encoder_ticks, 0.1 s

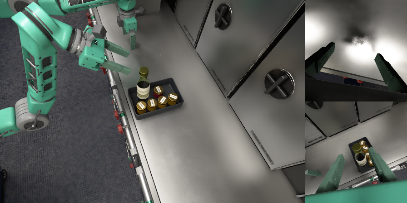R joints 0 12 67 80 119 131 -42, 560 -294 1321, 79 -23 -57, -28 -96 0, 60. L joints -18 97 -13 19 47 -130 65, 666 15 1122, 1 0 -100, 0 -100 0, 104. Torso joints 611. Base. Camera 451 -668 1755, 25 43 -87, 92 -40 7
2053,2183,2811,2959,3399,3543,1570,60,1839,3149,1903,2269,2579,571,2788,104,611,0,0,2048

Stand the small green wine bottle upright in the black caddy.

2046,2179,2849,2947,3362,3586,1537,60,1838,3149,1903,2269,2578,571,2788,104,611,0,0,2048
